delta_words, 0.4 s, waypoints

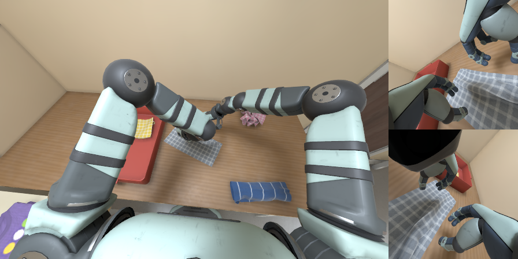R 55 556 397, 2 99 -13, -85 8 53, 35, tips 13 15 105, 20 63 105, 5 62 106, -8 34 55. L -41 556 338, 1 100 -1, 59 -1 -81, 35, tips 13 -16 104, 20 -63 105, 5 -63 105, -8 -34 55. Base. Head 5 55. Camera 638, 0 82 57, 100 0 0

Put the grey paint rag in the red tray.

R left 29 down 16 away 9 tipaway 1 ccw 11 tipleft 5t500500500i500500500m500501500r500500500 L right 9 down 16 near 35 tipaway 5 ccw 15 tipright 4t500500500i500500500m500500500r500500500 B500500500
